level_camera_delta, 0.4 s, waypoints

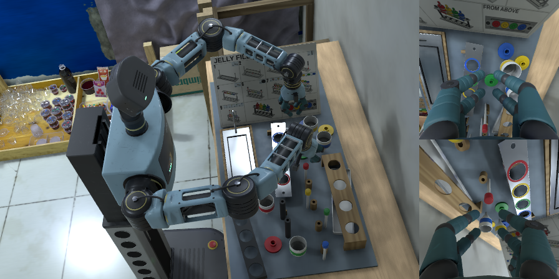R 143 1419 1005, 16 93 34, -90 0 43, 30, tips 19 -23 131, 19 23 131, -19 23 131, -19 -23 131. L 115 1420 1213, 1 100 0, 99 -1 16, 13, tips 18 15 131, 19 -14 131, -19 -14 131, -19 14 131. Base. Camera 1601, -11 79 61, 99 14 0

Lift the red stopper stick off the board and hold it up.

R500521501t500500500i500500500m500500500r500500500 L500500500500500500499t500500500i500500500m500500500r500500500 B500500500
